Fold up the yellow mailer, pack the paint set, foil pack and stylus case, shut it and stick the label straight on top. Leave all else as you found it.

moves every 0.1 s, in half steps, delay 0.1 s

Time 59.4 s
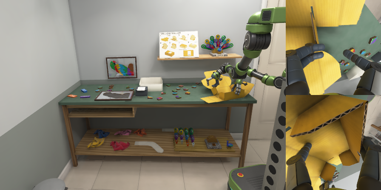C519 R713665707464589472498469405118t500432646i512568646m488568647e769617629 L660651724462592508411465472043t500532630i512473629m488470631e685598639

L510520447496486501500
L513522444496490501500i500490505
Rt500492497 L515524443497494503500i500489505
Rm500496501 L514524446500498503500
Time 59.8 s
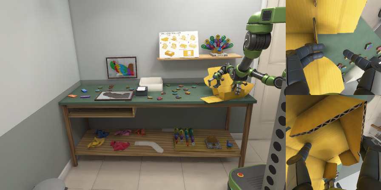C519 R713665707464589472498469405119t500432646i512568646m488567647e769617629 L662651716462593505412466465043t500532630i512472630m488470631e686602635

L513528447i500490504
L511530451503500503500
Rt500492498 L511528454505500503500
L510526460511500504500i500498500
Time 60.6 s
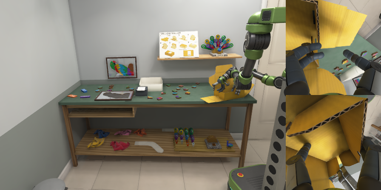C519 R713665707465589472498470405120t500430645i512568646m488568646e769618629 L666656701460591513414468461045t500532630i512466632m488471630e686614617

Li500502499
Rm500495502 Lm500497502
hold
Rt500494498m500494503 Li500498501
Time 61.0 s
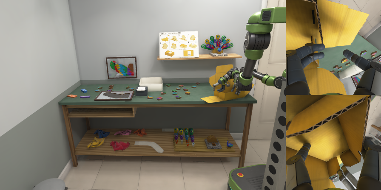C519 R713665707465589473498470405122t500430645i512568646m488570645e769618629 L667657701459590516414468460042t500532630i512473629m488472630e686615615

L499512498487504500500i500497501m500496502
Rm500493503 L497510503475512498500i500496501
Rm500491503 L495508507462520495500m500496502
Rt500495499m500490503 L492506509456526495500i500496501
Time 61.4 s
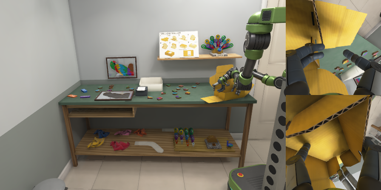C519 R713665707465589472498470405123t500429645i512568646m488572646e769618629 L666657701461591511412466465043t500532630i512472630m488471630e686614616

Rt500496499 L492508506463524497500i500496501
Rm500489503 L495510504477516498500m500496503
Rt500497499m500489503 L497512500493504501500
Rt500498499m500488503 L499514496504496502500
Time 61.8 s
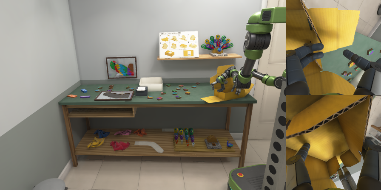C519 R713665707465589472499470405124t500428645i512568646m488571646e770618629 L666656701464593500408464482045t500532630i512470631m488470631e686612621

Rm500488504 L501516492514492504500
Rt500499500m500488504 L501518492518490506500m500498501
Rm500487504 L501518492515490506500
Rt500500501 Li500495501m500499501
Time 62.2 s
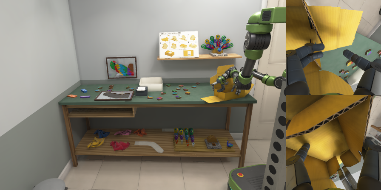C519 R713665707464589472499470405123t500428644i512568646m488570646e770618629 L666657701462592508410466473044t500532630i512473630m488469631e685614617

Rm500486504 L502516496501498504500
Rt500501501m500486504 Li500494502
Rt500501501 Li500493502
Rm500485504 Lm500499501
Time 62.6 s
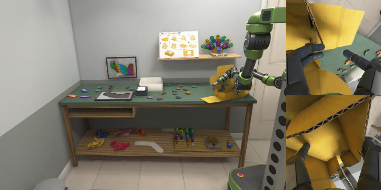C519 R713665707464589472499470405123t500429645i512568646m488570646e770618629 L666657701461592510411466471043t500532630i512472630m488470631e685614617

Rt500502501 L500516497493502501500i500492502
Rm500485505 L498512501482508500500
Rm500485505 L495510507469516497500i500492502
Rt500503501m500484505 L495506510459520495500i500492502m500498502
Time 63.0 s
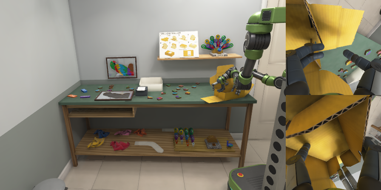C519 R713665707464589472499470405122t500429645i512568646m488570646e770618629 L666656701463592507410465474044t500532630i512471631m488471630e685614618

L498506510456520495500
L498506507462518498500i500495500
Rt500504501m500483504 L498506501470512499500i500498499
Rt500503501m500488502 L499506498490504501500i500503499
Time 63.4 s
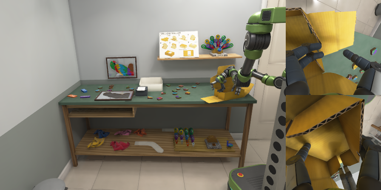C519 R713665707464589472498470405119t500430645i512568646m488565648e769618629 L666656702465593488407464494047t500532630i512465632m488470631e686610625

Rm500489502 L499508496507496502500i500504499
Rt500503502m500490502 L502510493522488505500i500505499
Rm500492502 L501512492532482507500m500499500
Rt500504502 L504514492538478507500i500502500
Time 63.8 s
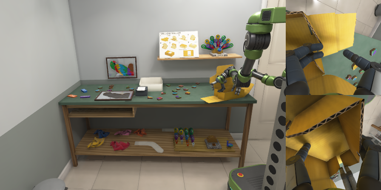C519 R713665707465589472498470405119t500430645i512568646m488564648e769618629 L666657701464593495408464485044t500532630i512470630m488469632e686611622

Rm500494502 L502516493536478509500
L500514497525484508500
Rm500495502 L499514498512492505500
Rm500495501 Li500495503
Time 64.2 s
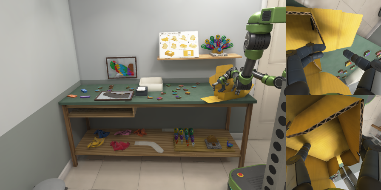C519 R713665707465589472498470405119t500430645i512568646m488565648e769617629 L667657700462592507411465471043t500532630i512475628m488469631e686614618

Rt500505502m500496501 Li500494504m500501500
Li500492504
Rm500496501 Li500491505
Rm500497501 L495510504497498503500i500490505
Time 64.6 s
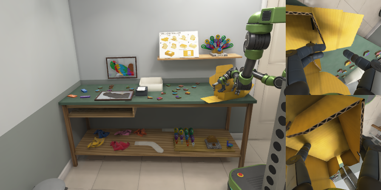C519 R713665708465589473498470405119t500431645i512568646m488566647e769617629 L667657700461592508411465470042t500532630i512475628m488470631e686614617

L495504510494498505500i500489505
Rm500497501 L493498516494498508500i500489505
Rm500497501 L489492525495498510500i500490504
Rm500498501 L489488530498498510500i500499500
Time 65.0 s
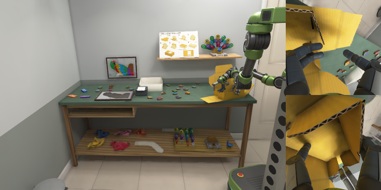C519 R713665708465589473497470405119t500431645i512568646m488566647e769618629 L666656701460591506412463470046t500532630i512466633m488470631e686613619

L487486534501498510500i500505498
Rm500499501 L486488536502496509500i500506497m500499500
L486492536504494507500
Rt500505502 L486496536504492505500
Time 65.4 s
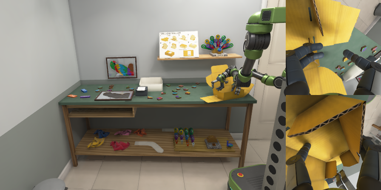C519 R713665708465590473497470405120t500430645i512568646m488567647e769617629 L665652707456589506414460468044t500532630i512469631m488471630e687609625

Rm500498500 L486500536503492503500
Rm500498500 L486498536500492500500
L483496535497494497500
L483492533496496495500m500498502
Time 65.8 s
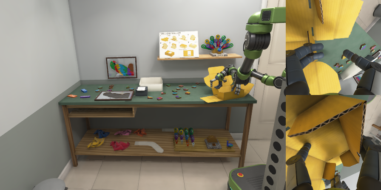C519 R713665708465590473497470405119t500431646i512568646m488567647e769617629 L663651712455589506416460464044t500532630i512470631m488471630e687606630

Rm500499500 L485488531495498494500
L489486525
Lm500501500
Lm500501499
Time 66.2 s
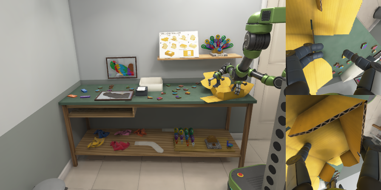C519 R713665708465590473497470405119t500431646i512568646m488568646e769618629 L660649717458591503415462464045t500532630i512470631m488469632e686601636

hold
hold
Rt500504502
Rt500502502i500502500m500501501
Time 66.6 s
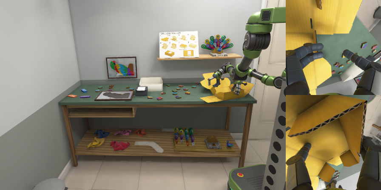C519 R713665708465590473497470405119t500431646i512568646m488568646e769618629 L660648717458591503415462464045t500532630i512470631m488470631e686601637

R504532483t500500502i500503500m500503501 L496498514502502499500
L490496532503504497500
R504532483t500500501 L485496547503504497500
L484498553503504497500
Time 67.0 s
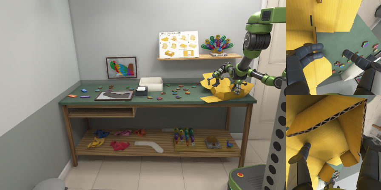C519 R713665708465590473497470405125t500429647i512571646m488572647e769618629 L659648721459591505414463465045t500532630i512470631m488470631e685598640

Rt500501500 L486506549504502499500
Rt500499500i500499500m500501500 L488514542507502499500
Rt500502501i500496501m500497501 L490518532
R504532486t500506502i500493502m500494502 L492518525506500500500
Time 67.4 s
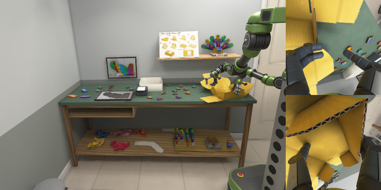C519 R713665707465590473497470405125t500429646i512570646m488573647e769618628 L657649728460591507413465465045t500532630i512470631m488470631e685592645

Rt500507502i500493502m500492502
Rm500494502 L499508508
Rt500506502i500498501m500496501
Rt500504501i500501499m500498500
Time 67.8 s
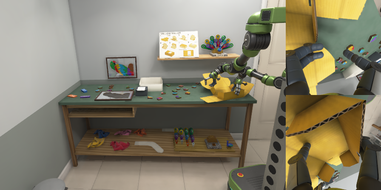C519 R713665708465590473497470405119t500430646i512563648m488569648e769618629 L656651731459591509413465464045t500532630i512470631m488470631e685588648

Rt500502501i500502499m500499500
Ri500503499
Rt500502501 L500500500
Rm500500499 L500500500
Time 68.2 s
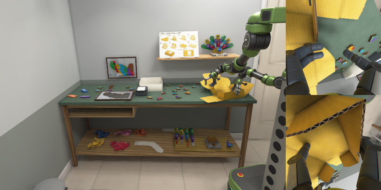C519 R713665707465590473497470405121t500429646i512565648m488569647e769618629 L656651731459591509413465464045t500532630i512470631m488470631e685588648

L500504500
R504534486t500502500 L502510496
R504536486t500501500i500501499m500501500 L505514488
L509510471500502503500
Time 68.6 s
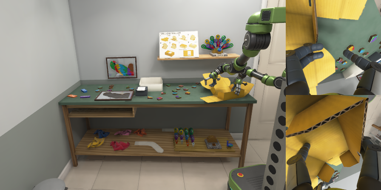C519 R713665707465590473497470405122t500429645i512566647m488569646e769618628 L656652730459591509413465464045t500532630i512470631m488470631e685589648

L512502456
L515502443497504503500
L512504440497504503500
L512510446497504503500i500496503
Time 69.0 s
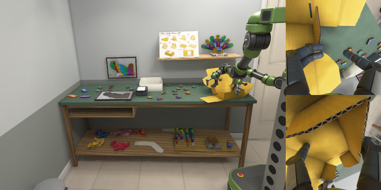C519 R713665707465590473497470405124t500428645i512567647m488571646e769618628 L659651723459591510413464465043t500532630i512473629m488470631e685597641

L508512457i500495503
L505510475497502503500i500494503
Li500494503
Li500494503
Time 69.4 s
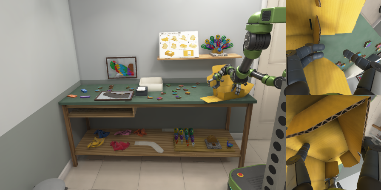C519 R713665707465590473497470404124t500428645i512567647m488571646e769618628 L660652717459591510413464467043t500532630i512473629m488470631e685604633

L499508498i500493503
hold
L499508498
L499510493494500500500i500493504
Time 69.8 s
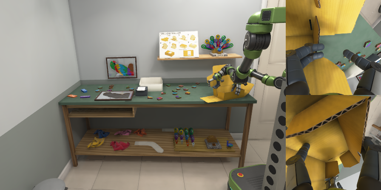C519 R713665707465590473497470404124t500428645i512567647m488571646e769618628 L660652716459591509413464467044t500532630i512472630m488470631e685604632

L503512479486498496500i500493504
L507516468481498493500i500493504
L507518462478500493500i500493503
L508520459476502494500
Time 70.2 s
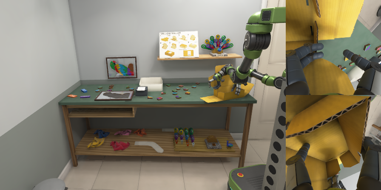C519 R713665707465590473497470404124t500428645i512567647m488571646e769618628 L661653713462592503412464469045t500532630i512469632m488470631e685605632

L509520458476504494500
L509520458479506494500i500497501
L509518464485506497500i500498500
L507518468i500503498
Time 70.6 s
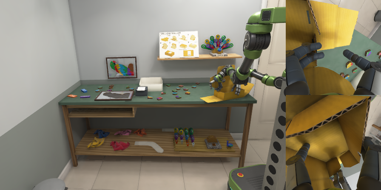C519 R713665707465590473497470404124t500428645i512567647m488571646e769618628 L663655706466594493410465476046t500532630i512465633m488472629e685606630

L506518474500500503500i500505498
L503518479512496505500m500495503
L504516486526490509500i500503499
L502516490527488511500m500495504
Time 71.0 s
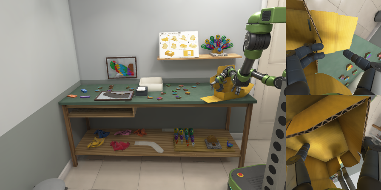C519 R713665707465590473497470404124t500428645i512567647m488571646e769618628 L664657702465593495410465474043t500532630i512471631m488473629e685610625

L502514493519492507500m500494503
Li500497501m500494503
L498510501
Lm500494503
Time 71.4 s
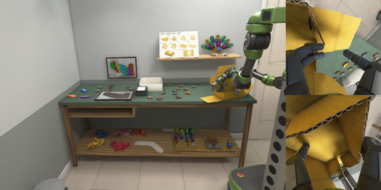C519 R713665707465590473497470405124t500427645i512567647m488571646e769618628 L664657700462592505412465466043t500532630i512470630m488472630e685613620

Lm500493503
hold
hold
hold
Lm500493503
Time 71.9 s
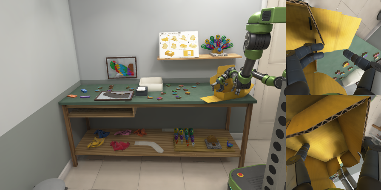C519 R713665707465590473497470405124t500427645i512567647m488571646e769618628 L664657700462592505412466466044t500532630i512470630m488471630e685613620

Lm500493504
hold
Lm500493504
hold
L497508505486504499500
L495506510473510496500
L492504512461516494500m500493503
L490504513457518492500
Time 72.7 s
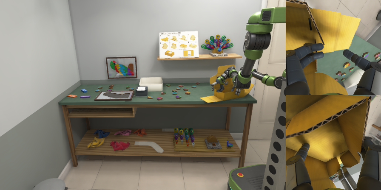C519 R713665707465590473497470405125t500427644i512567647m488571646e769618628 L664657701464593499410465473044t500532630i512470630m488470631e685611623

L491504511465514496500
L488506505476510499500
hold
L493508501
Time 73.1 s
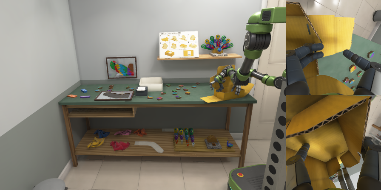C519 R713665707465590473497470405124t500427645i512567647m488571646e769618628 L663656702467593485408465486045t500532630i512470630m488469631e685608628

hold
Lm500495502
Lm500496502
hold
L496510501
L492512499502500499500m500497501
L489514496510500497500
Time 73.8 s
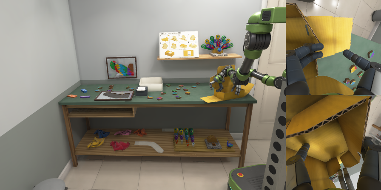C519 R713665707465590473497470405125t500427645i512567647m488571646e769618628 L662656702466593484407464488045t500532630i512470630m488468631e685608628

L491516492523500496500
L495518491534498500500m500497502
L499518493539494503500
Rt500503501m500498501 L500516494537492503500m500498502
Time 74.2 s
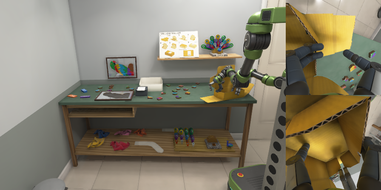C519 R713665707465590473497470405124t500428645i512567647m488571646e769618628 L661657701469595498407469482044t500532630i512471629m488469631e683614619

Rt500501501i500503500m500499500
L500514500510498502500i500496503
Ri500503500m500501500 L500512500i500495503m500498501
Li500494503
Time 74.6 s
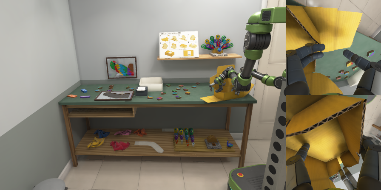C519 R713665707465590473497470405125t500427645i512570646m488570646e769618628 L661658701468594511407472475043t500532630i512474629m488470631e683616615

Li500493503m500498501
hold
R505530490t500498501i500503500m500503500 Li500492503
R504520489t500497501 Li500492504
R505510490t500497501 Li500491504
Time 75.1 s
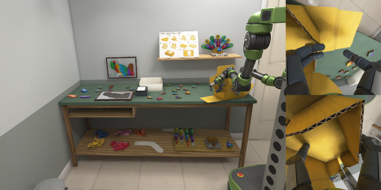C519 R713665707465590473497470405126t500427645i512571646m488572647e769618628 L661658701468594511407472475043t500532630i512473629m488470631e683616614

R504498492
R506484498489498499500 Li500491503
R508466506503490503500
R510446512512486505500t500508500i500493500m500493500
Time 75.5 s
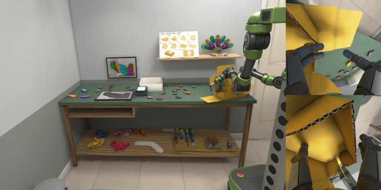C519 R713664706466589469498466406126t500424646i512574646m488574646e769617630 L661658701468594511407472475043t500532630i512470631m488472630e683616614

R512432511508492504500t500513500i500487500m500488500 Lm500495502
R512426508498504504500i500488500m500488500 L500512494
R516428510490514503500t500509499i500489500m500489500 Lm500495502
R522434510484522503500t500510499i500488500m500489500 Lm500495502
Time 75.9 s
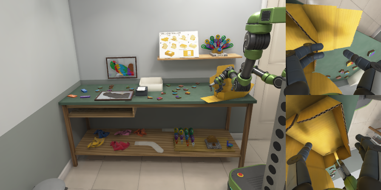C519 R715652709464589471501470405108t500436646i512561647m488562647e770617631 L661658701468594511407472475044t500532630i512469631m488471630e683616614

R530442514484524503500t500511500i500488500m500489500
R535446517484526503500t500511500i500489500m500489500 Lm500494502
R540452519484526503500t500512499i500488495m500488497 Lm500494503
R544456521484526503500t500511495i500488491m500488493 Li500495502
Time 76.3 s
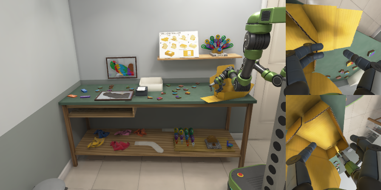C519 R720643711459586469490462408085t500447646i512549647m488550647e770615635 L661658701469594511407472475044t500532630i512469631m488471630e683616614

R549460524484526503500t500512490i500487485m500487487
R553464526484526503500t500513485i500490488m500489487
R556466529484526503500i500497493m500497493
R557472527484526503500t500504494i500498498m500497496
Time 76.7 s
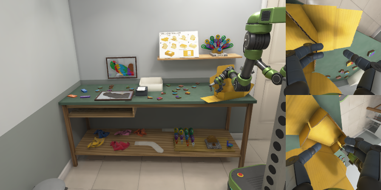C519 R729634715451581468475452416049t500465634i512531632m488532633e773612642 L661658701469594511407472475045t500532630i512469631m488470630e683616614

R561476529486526502500t500499500i500500499m500500499
R563480528486526502500t500504499i500495498m500495497 Li500496502
R564486529487528503500t500501499i500499499m500501500
R564492529487528503500t500506497i500496499m500497499
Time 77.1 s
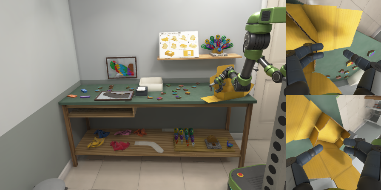C519 R738631720446578469464445424046t500467631i512530630m488531631e776610645 L661658701469594511407472475045t500532630i512469631m488470630e683616614

R563498528487528503500t500499500i500502501m500501500
R562504526487528503500t500499500 Lm500494504
R559512526488528502500
R556520526490528503500
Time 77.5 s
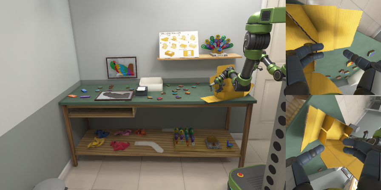C519 R749630725439574473454439436043t500470629i512529630m488530631e781609649 L661658701469594511407472475044t500532630i512470631m488470630e682616614

R552530524490528503500 Li500495501
R547538521490528503500 Lm500494503
R541548518490528503500
R533556514490526503500
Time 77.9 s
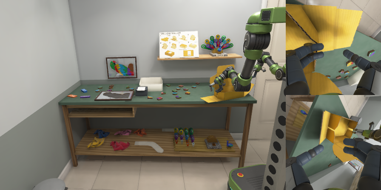C519 R758634730433571479445434449045t500469629i512530631m488531631e785608650 L661658701469594511407472475044t500532630i512470630m488470631e682616614

R525562511493524504500
R518562506493522504500 Li500495502
R511562504494518502500
R507558502496516501500
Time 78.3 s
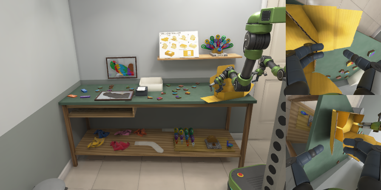C519 R763646733428568486440429463045t500469629i512530631m488531631e788609648 L661658701469594511407472475044t500532630i512470630m488470631e682616614

R501554502498512501500 Lm500493502
R499550498498508501500
R497548497
R496542498
